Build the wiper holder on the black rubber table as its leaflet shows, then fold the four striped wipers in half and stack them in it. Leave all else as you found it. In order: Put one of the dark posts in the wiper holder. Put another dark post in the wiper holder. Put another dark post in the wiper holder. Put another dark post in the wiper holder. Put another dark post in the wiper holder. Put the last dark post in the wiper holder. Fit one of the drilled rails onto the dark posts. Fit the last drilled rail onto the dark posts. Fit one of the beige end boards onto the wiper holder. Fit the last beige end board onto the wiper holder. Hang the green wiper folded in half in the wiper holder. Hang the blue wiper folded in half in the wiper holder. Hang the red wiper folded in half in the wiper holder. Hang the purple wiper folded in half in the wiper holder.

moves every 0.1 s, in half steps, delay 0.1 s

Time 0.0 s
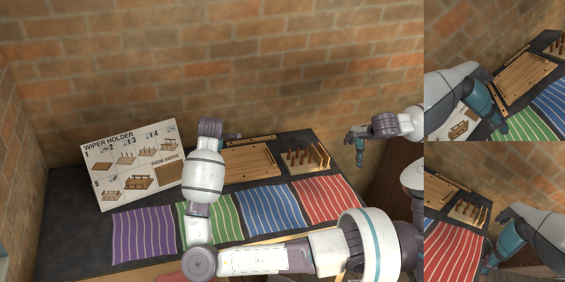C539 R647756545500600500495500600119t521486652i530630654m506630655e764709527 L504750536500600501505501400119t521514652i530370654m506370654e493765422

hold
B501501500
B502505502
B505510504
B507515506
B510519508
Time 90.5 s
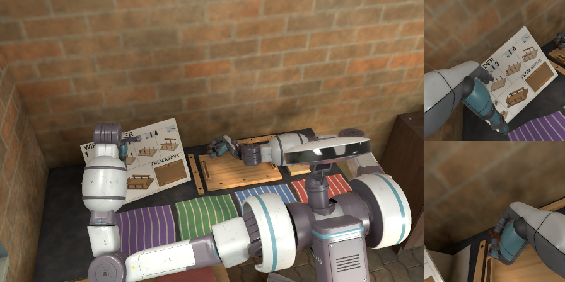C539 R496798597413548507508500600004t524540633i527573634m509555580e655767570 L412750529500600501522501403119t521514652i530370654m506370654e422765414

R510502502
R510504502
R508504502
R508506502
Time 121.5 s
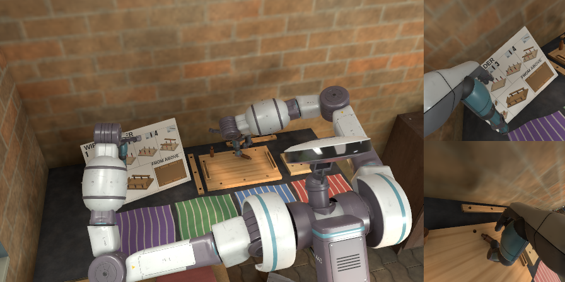C539 R538799595515599495553496585014t524534633i526583635m509554593e626714571 L412750529500600501522501403119t521514652i530370654m506370654e422765414

R500520500
R500514500
R500508500
hold
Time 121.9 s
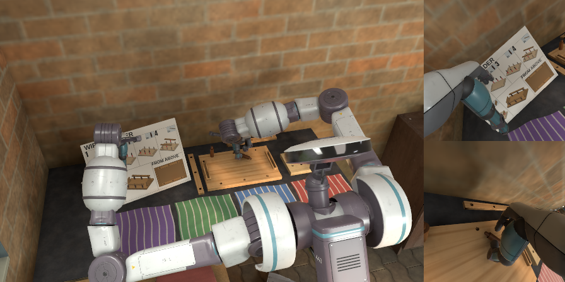C539 R538803595515599494553497585014t524534633i526583635m509554593e625717571 L412750529500600501522501403119t521514652i530370654m506370654e422765414

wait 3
R496504499
R496508499
R496510499
R498510500
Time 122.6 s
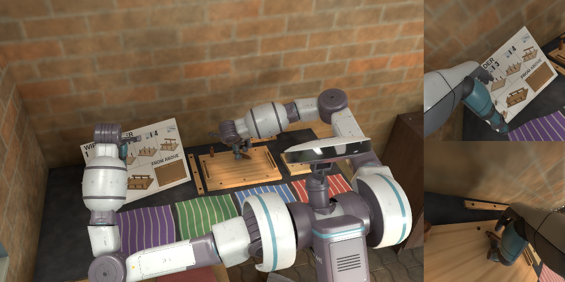C539 R538804595515599495553497585014t524534633i526583635m509554593e625717571 L412750529500600501522501403119t521514652i530370654m506370654e422765414

R500510500
R500510500
R500508500
R500508500
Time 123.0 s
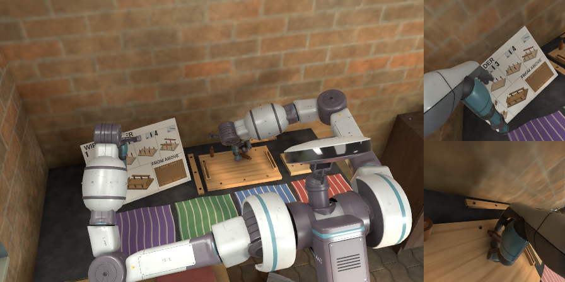C539 R537806595515599495553496585014t524534633i526583635m509554593e625719571 L412750529500600501522501403119t521514652i530370654m506370654e422765414

R500508500
R500508500
R500500500i499500501
hold
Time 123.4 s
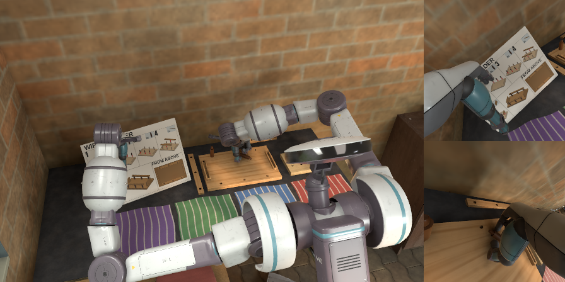C539 R537807595515599495553496585014t524534633i526583634m509554593e624719571 L412750529500600501522501403119t521514652i530370654m506370654e422765414

hold
hold
hold
hold
Rt500502500i500498500
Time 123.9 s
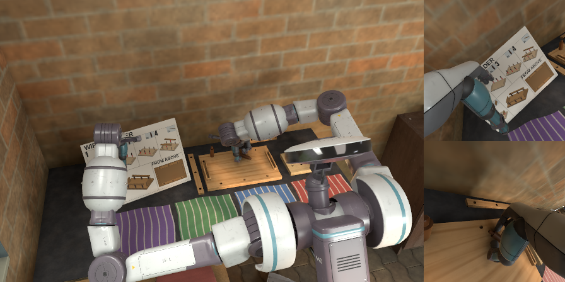C539 R537807595515599495553496585014t524534633i526582635m509554593e624719571 L412750529500600501522501403119t521514652i530370654m506370654e422765414

Rt500505500i501495500
hold
Ri501495500
Ri500495500
Rt500501500
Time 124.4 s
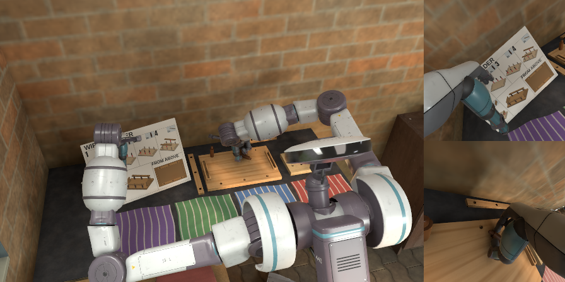C539 R537807595515599495553496585007t524538633i527578635m509554593e624719571 L412750529500600501522501403119t521514652i530370654m506370654e422765414

Rt500502500i500496500
Rt500499500i500500501
Rt500501499i500499499m500500498
Rt500502498i500498499m500499496
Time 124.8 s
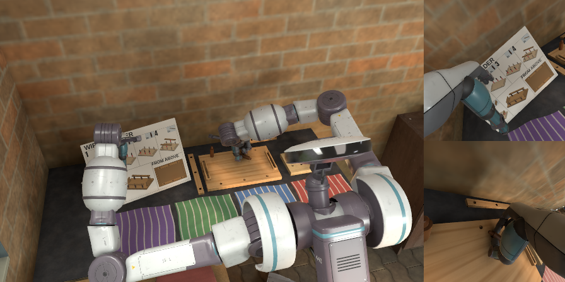C539 R537807595515599495553496585005t524539634i527574635m509554593e625719571 L412750529500600501522501403119t521514652i530370654m506370654e422765414

R500502500t501504499i501496499
R500502500m500500496
Rm500500496
Rt500504499m500500496
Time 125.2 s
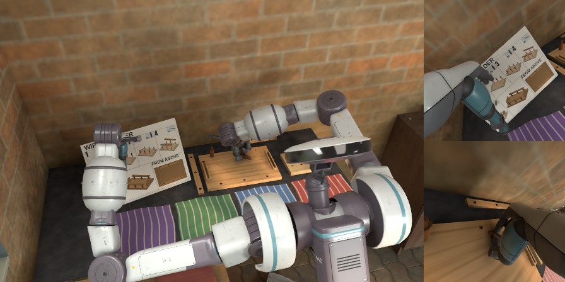C539 R537807595515599495553496585004t524539633i527573635m509553589e625719571 L412750529500600501522501403119t521514652i530370654m506370654e422765414

Rm500500496
Rm500500496
R500504500
Rm500501497
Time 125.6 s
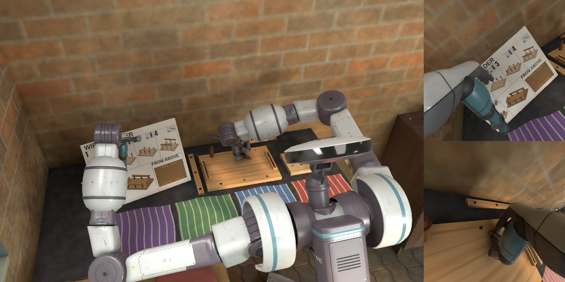C539 R537807595515599495553496585003t524540633i527573635m509554583e624719571 L412750529500600501522501403119t521514652i530370654m506370654e422765414

R500502500
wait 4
R500504500
hold
R500502500
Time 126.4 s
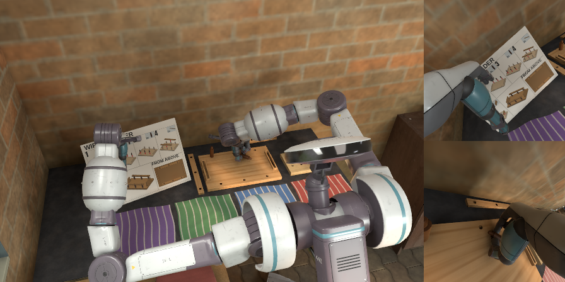C539 R537807595515599495553496585004t524540633i527573635m509555581e624720571 L412750529500600501522501403119t521514652i530370654m506370654e422765414

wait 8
R500500500
R500496500
R500490500
R500486500
R500482500t502503499m500501500
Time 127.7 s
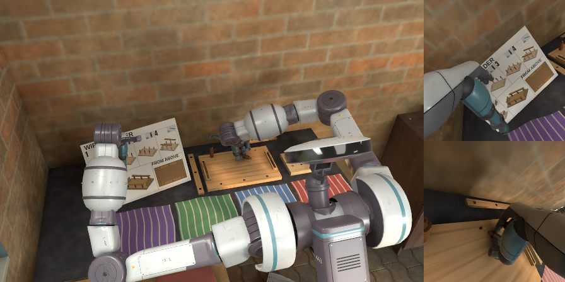C539 R537806595515599495553496585004t524540633i527573635m509555581e625719571 L412750529500600501522501403119t521514652i530370654m506370654e422765414

R500480500
R500480502
R502480500
R502480500
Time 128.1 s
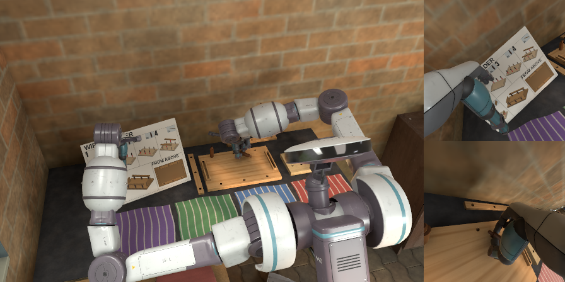C539 R537802595515599495553497585004t525539633i527573635m509555581e625717571 L412750529500600501522501403119t521514652i530370654m506370654e422765414

R500482500
R500488500
hold
hold
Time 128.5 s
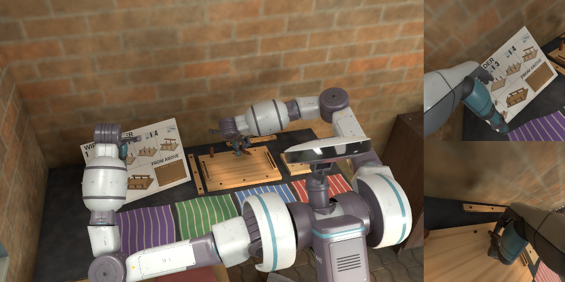C539 R537799595515599495553496585005t525539633i527573635m509556581e626716571 L412750529500600501522501403119t521514652i530370654m506370654e422765414

hold
R496492501501498504500
R493480503502496509500e513486499
R490464506505494515500e525476498
R488456507506492520500
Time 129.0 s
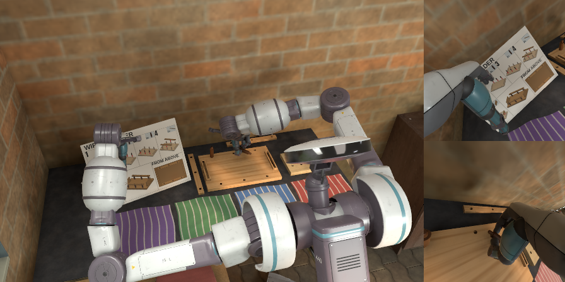C539 R537797595513599495552497585005t525539633i527573635m509556581e627715571 L412750529500600501522501403119t521514652i530370654m506370654e422765414

R486458507506492526500
R486460509510490529500
R488476506509490531500
R491490504509488531500
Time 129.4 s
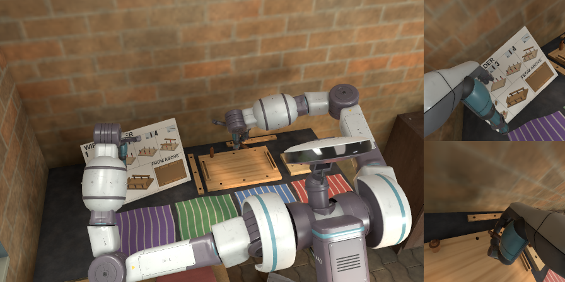C539 R533788597494600502546501589005t525539633i527573635m509556581e638712571 L412750529500600501522501403119t521514652i530370654m506370654e422765414

R493498504509488531500e557516503
R492500506509488531500
R493498504509490531500
R493500504507490530500
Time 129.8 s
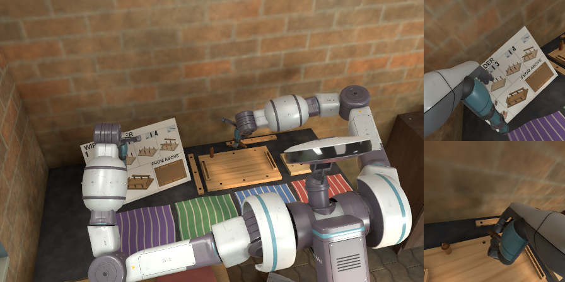C539 R530787598476597506539504592005t525539633i527573635m509556581e647714571 L412750529500600501522501403119t521514652i530370654m506370654e422765414

R492500506509490531500e555532500
R492500506509488531500e554532498
R493502504509488531500e558534497
R492496506509488533500
